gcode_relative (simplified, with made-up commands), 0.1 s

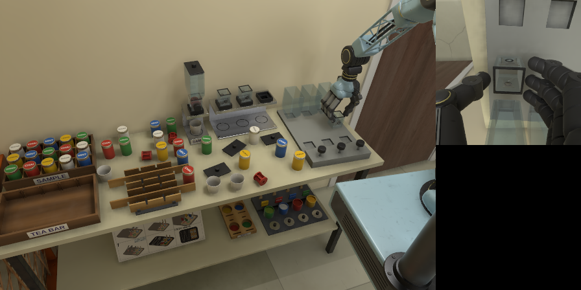R 806 -166 83, -1 0 -100, -4 100 0, 54, tips 0 -40 176, 30 38 178, 0 38 178, -30 38 178. Base. Camera -281 600 962, 73 -15 -66, -19 -98 1

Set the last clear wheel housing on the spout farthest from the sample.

G91 G1 X-0.7 Y-0.1 Z-0.5 A0.0 B0.0 C0.0 S40.3
M100 (thumb) 0.0 3.0 0.0
M100 (index) 0.0 -4.2 0.0
M100 (middle) 0.0 -3.3 0.0
M100 (ring) 0.0 -3.1 0.0
